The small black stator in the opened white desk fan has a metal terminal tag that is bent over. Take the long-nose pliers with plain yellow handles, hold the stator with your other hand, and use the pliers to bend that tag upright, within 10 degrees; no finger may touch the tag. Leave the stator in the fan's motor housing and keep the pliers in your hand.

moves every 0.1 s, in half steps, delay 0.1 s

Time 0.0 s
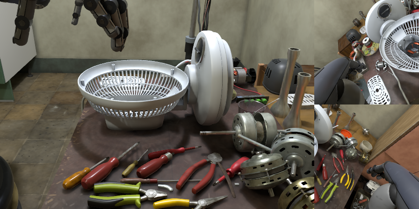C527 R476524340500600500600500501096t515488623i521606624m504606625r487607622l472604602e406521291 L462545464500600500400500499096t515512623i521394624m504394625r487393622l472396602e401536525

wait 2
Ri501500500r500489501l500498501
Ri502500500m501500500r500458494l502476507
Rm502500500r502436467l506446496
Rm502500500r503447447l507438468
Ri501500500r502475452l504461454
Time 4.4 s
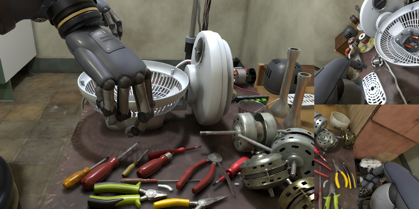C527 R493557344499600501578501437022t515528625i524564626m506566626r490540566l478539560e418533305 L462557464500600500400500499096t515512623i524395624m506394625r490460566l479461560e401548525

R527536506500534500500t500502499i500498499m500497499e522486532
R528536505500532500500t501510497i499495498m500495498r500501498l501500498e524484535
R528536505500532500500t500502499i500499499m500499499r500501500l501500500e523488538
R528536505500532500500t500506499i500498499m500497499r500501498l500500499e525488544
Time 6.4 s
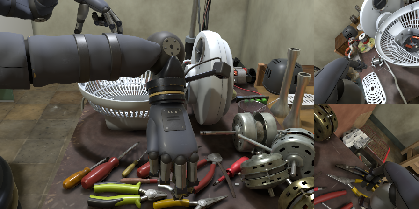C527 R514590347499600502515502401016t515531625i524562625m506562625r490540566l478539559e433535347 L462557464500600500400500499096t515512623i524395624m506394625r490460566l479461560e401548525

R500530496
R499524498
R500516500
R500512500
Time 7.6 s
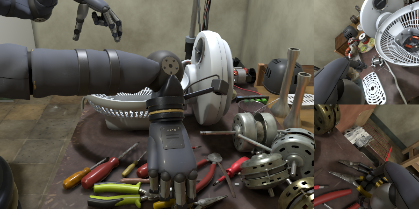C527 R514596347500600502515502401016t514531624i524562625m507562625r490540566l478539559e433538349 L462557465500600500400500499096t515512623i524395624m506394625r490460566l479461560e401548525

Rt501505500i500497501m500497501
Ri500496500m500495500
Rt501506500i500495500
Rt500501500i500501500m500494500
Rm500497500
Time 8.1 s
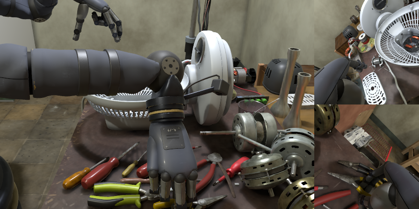C527 R514596346500600501515501401010t515534625i524560626m507557626r490540566l478539559e433538348 L462557465500600500400500499096t515512623i524395624m506394625r490460566l479461560e401548525

Rt501509497i499495498m499497498r500500499
Rt502516495i499492498m499495497r500500497l501500497
Rt502522492i498489496m499492495
Rm499491496r500500497
Rr500500497l501501497
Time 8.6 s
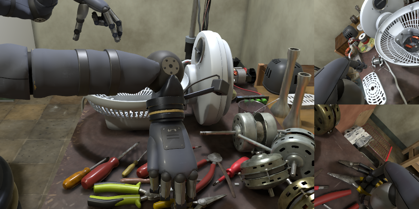C527 R514596346500600502515501401007t515536624i523559625m506557625r490540563l479539557e433538349 L462557465500600500400500499096t515512623i524395624m506394625r490460566l479461560e401548525

Rt503519493
Rr500500497
Rr500501497l500500498
hold
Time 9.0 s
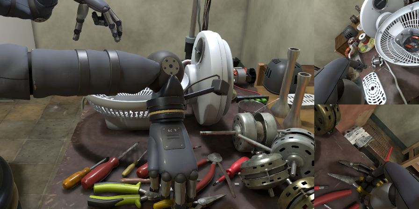C527 R514596347500600502515502401007t514536624i523559625m505557625r490540560l479540554e433538349 L462557465500600500400500499096t515512623i524395624m506394625r490460566l479461560e401548525

Rr500501497l500500498
hold
R496510502
R496506502t502519493r500501499l500501499
R498502501
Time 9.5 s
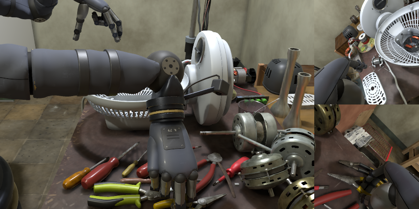C527 R514596347500600502515502401007t515536624i523559625m505557625r490541557l479540552e433538348 L462557465500600500400500499096t515512623i524395624m506394625r490460566l479461560e401548525

R498498501
R498494501500500500500
R500490500
R500486500
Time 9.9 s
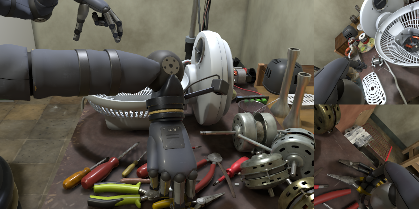C527 R514596347500600502515502401007t514536624i523559625m505557625r490542556l478541551e433538347 L462557464500600500400500499096t515512623i524395624m506394625r490460566l479461560e401548525

R500484500m500490495r499501499l500501499
R500482500
R498480501
R497464503
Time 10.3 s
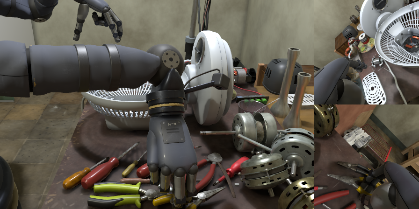C527 R514592347500600502515502401007t514536624i523558625m506557625r490543556l478542551e433536346 L462557464500600500400500499096t515512623i524395624m506394625r490460566l479461560e402548525

R493444505
R492426508
R489420509
R488420512500498500500
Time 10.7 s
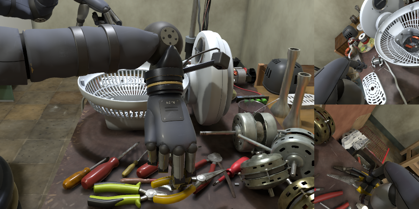C527 R512580348500600502515502401007t514536624i523558625m506557625r490543556l478542551e433530342 L462557464500600500400500499096t515512623i524395624m506394625r490460566l479461560e401548525

R486426517498494501500
R481444526497486503500
R476462536497478503500
R472476542497472503500
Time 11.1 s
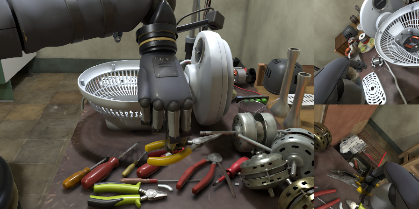C527 R508566354499600500525500403007t514536624i523558625m506557625r490543556l478542551e433524338 L462557464500600500400500499096t515512623i524395624m506394625r490460566l479461560e401548525

R471480545494470502500e494480476 Le500498500
R469482546494468502500e496470480
R469484546495468504500e496470484
R468484546495468504500e495468487
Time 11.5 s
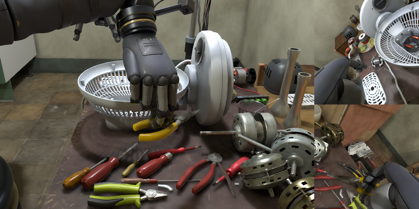C527 R503562362498600496544498410007t514536624i523558625m506557625r490543556l478542551e432519333 L462557464500600500400500499096t515512623i524395624m506394625r490460566l479461560e401548525

R470482547497468503500e493462490
R470484547497468503500e497468497
R469482546495468504500e498476501
R468482546495468504500e498482501
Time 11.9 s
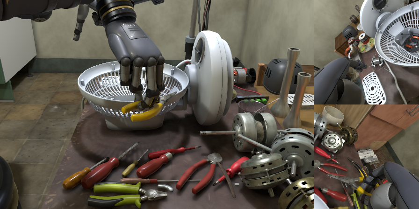C527 R496559372497600492564496423007t514536624i523558625m506557625r490543556l478542551e431513332 L462557464500600500400500499096t515512623i524395624m506394625r490460566l479461560e401548525

R469482546495468504500e499486503
R472484547495468504500i499491497m500489494e498484505
R474488546495468504500e499484507
R480494541492470506500e501492513
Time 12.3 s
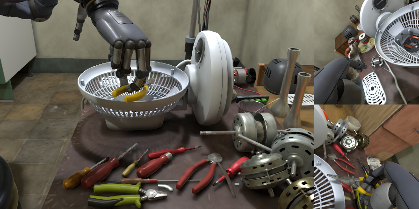C527 R490556382496599487580496441006t514536624i523558625m507557625r490543556l478542551e430510333 L462557464500600500400500499096t515512623i524395624m506394625r490460566l479461560e401548525

R490502533488472507500
R499510529486474508500
R505512526483474507500
R505514526483474507500
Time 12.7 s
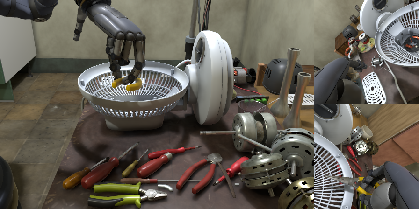C527 R488556388494597477591496459006t514536624i524558625m507557625r490543556l478542551e431509338 L462557464500600500400500499096t515512623i524395624m506394625r490460566l479461560e402548525

R505516526483474507500
R505516526483474507500
R504514524482474508500
R504516524482476508500t504519493m498489494
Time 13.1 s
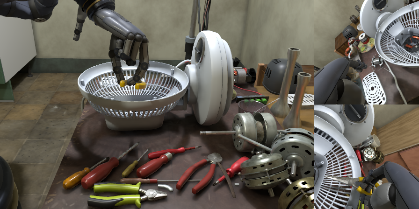C527 R489560393494593464597497478006t514536624i524558625m507557625r490543556l478542551e432509344 L462557464500600500400500499096t515512623i524395624m506394625r490460566l479461560e402548525

R505520526482478508500
R505528526482480508500
R504532524481486506500
R503528518483490505500
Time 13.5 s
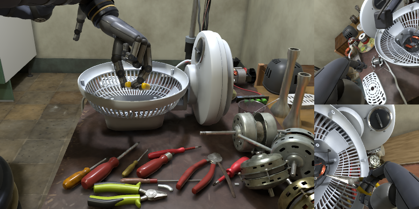C527 R490565398495587450600502493006t515536624i524558625m506557625r490543556l478542551e433511353 L462557464500600500400500499096t515512623i524395624m506394625r490460566l479461560e402548525

R503520512486494504500
R502510506
hold
hold
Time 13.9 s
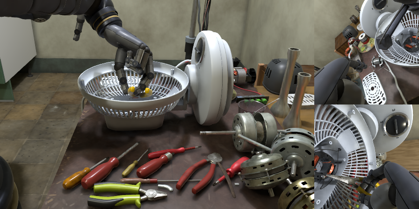C527 R491568400495582443600504497006t515536624i524558625m506557625r490543556l478542551e433513357 L462557464500600500400500499096t515512623i524395624m506394625r490460566l479461560e402548525

hold
R499502498500498496500
R497506499502494490500
R497512499504488483500
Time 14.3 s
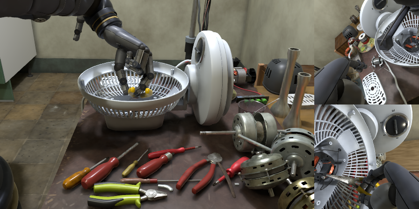C527 R491569400499583444600500499006t515536624i524558625m506557625r490543556l478542551e433513355 L462557465500600500400500499096t515512623i524395624m506394625r490460566l479461560e401548525

R496516500505484476500
R495518498505482472500
R495518498507482471500
R496518500508482473500
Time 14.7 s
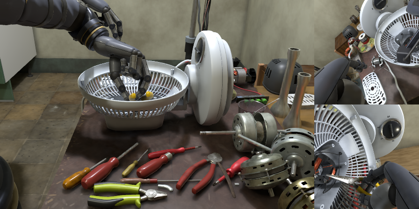C527 R491573400522583449597481511006t515536624i524558625m506557625r490543556l478542551e433513348 L462557464500600500400500499096t515512623i524395624m506394625r490460566l479461560e401548525

R496518500507484475500
R497516499503488481500
R497514499503492488500
R497512499501496493500
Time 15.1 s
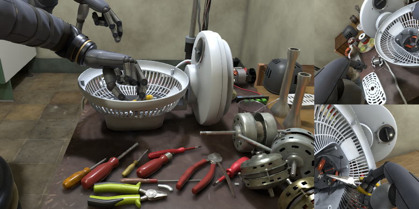C527 R491576400539580454592466519006t515536624i524558625m506557625r490543556l478542551e433515344 L462557464500600500400500499096t515512623i524395624m506394625r490460566l479461560e401548525

R499510498
R500508500
R500506500
R503504501
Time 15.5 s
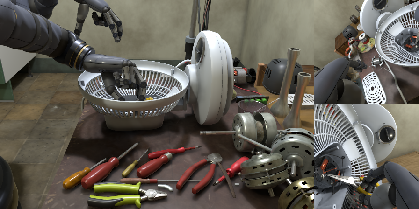C527 R491578400540579454592465519006t515536624i524558625m506557625r490543556l478542551e433516344 L462557465500600500400500499096t515512623i524395624m506394625r490460566l479461560e401548525

R505504502
R506504504
R508502503
R509502505
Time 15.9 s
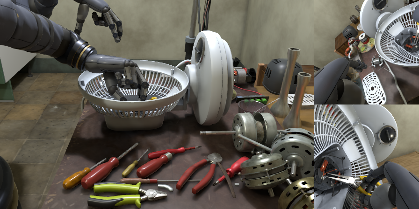C527 R492578401540580454592465519006t515536624i524558625m506556625r490543556l478542551e433516345 L462557464500600500400500499096t515512623i524395624m506394625r490460566l479461560e401548525

R509502505
R506502504
R503500503
R503500503
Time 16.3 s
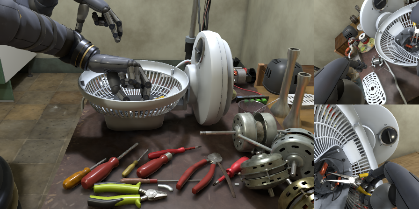C527 R494578402540580454592465519006t515536624i524558625m506556625r490543556l478542551e433517346 L462557464500600500400500499096t515512623i524395624m506394625r490460566l479461560e402548525

hold
R500500500
hold
hold
R500496500
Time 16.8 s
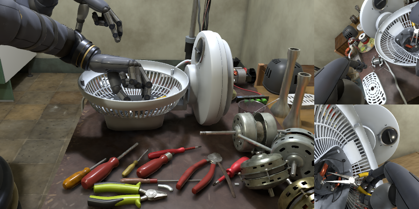C527 R494578402540580454592465519006t515536624i524558625m506556625r490543556l478542551e433517346 L462557464500600500400500499096t515512623i524395624m506394625r490460566l479461560e402548525

R500494500
R499490498
R497486499499500503500t502519493
R496486495497504508500
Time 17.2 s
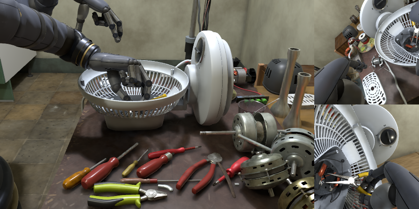C527 R494576402539580454592466520006t515536624i524558625m506556625r490543556l478542551e433516346 L462557464500600500400500499096t515512623i524395624m506394625r490460566l479461560e401548525

R494488492493506514500
R494494492492506517500
R495498493494506516500
R498502494496504510500
